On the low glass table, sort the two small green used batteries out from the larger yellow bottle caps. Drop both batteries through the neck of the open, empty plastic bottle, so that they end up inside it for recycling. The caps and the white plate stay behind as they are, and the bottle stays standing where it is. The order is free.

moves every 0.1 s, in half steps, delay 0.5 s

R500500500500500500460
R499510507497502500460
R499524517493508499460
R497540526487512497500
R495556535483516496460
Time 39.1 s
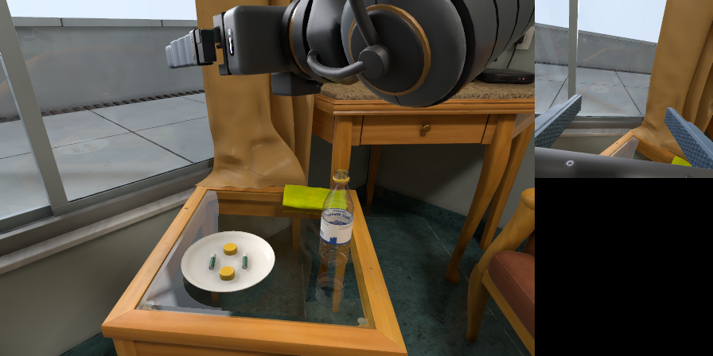C525 R487506356449513585586500551128e474406272

R489570540477520497460
R480580538473520496460
R475584531470518496465
R470586525468516495500
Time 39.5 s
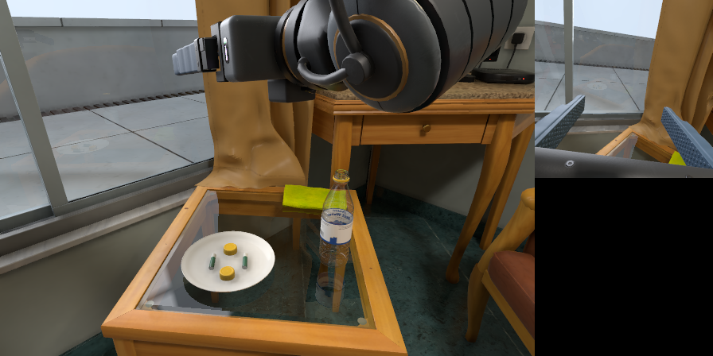C525 R486510359452516587588501548107e474406273

R467584519467514494500
R466584514467514494500
R467586509467512494500
R468586508468510492500
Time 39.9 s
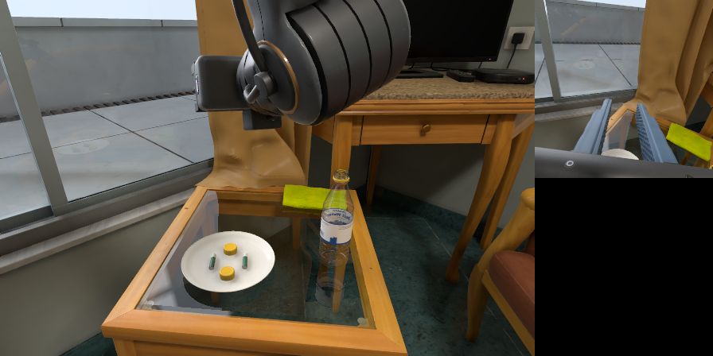C525 R483526367464533588593506536027e472407278

R473586509468508492500
R475584508468508492500
R480586509466510491500
R482586509466510491500
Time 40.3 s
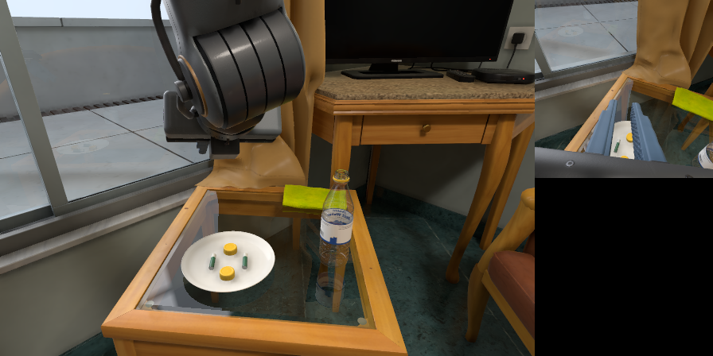C525 R476545371475554580597510524022e467407285

R486586512468508492500
R488586511469510491500
R493580512470510489500
R494570513473510492500
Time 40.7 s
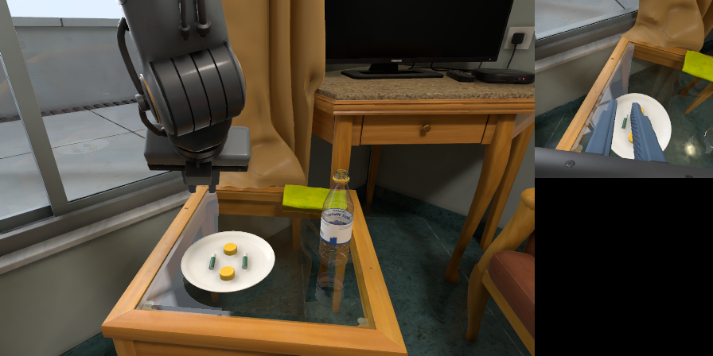C525 R470564373484573566598509515022e464411296

R497556510479508494500
R499540507485506496500
R499522504493504497500
R499508502
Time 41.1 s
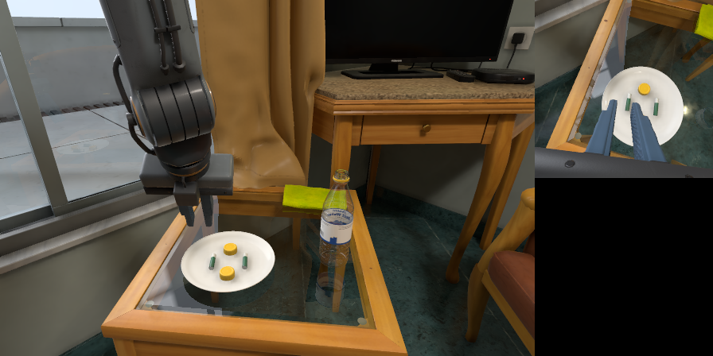C525 R467583375493588547600504506022e460418310

hold
R502500501
hold
R503508503
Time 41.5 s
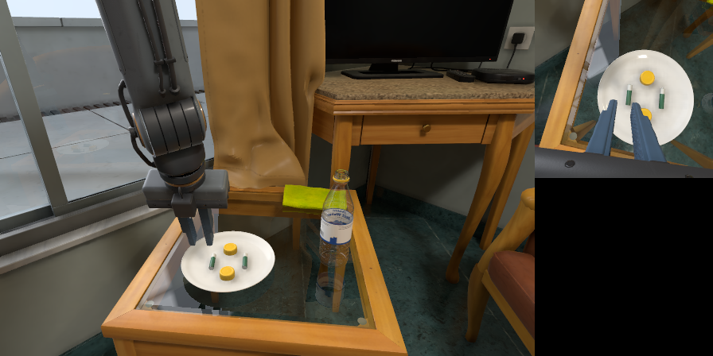C525 R467594377499594534600500501022e457426321

R505518507500498500500
R507530511
R509540515500496500500
R509546518
R507548513500496500500
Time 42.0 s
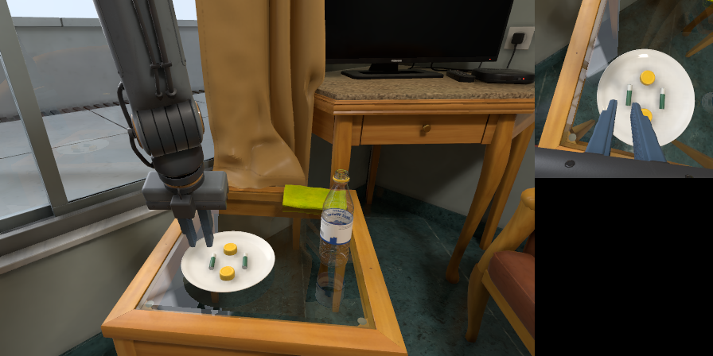C525 R467595378500594534600500500022e457427323

R507542511
R505534507
R502524504
R500516503
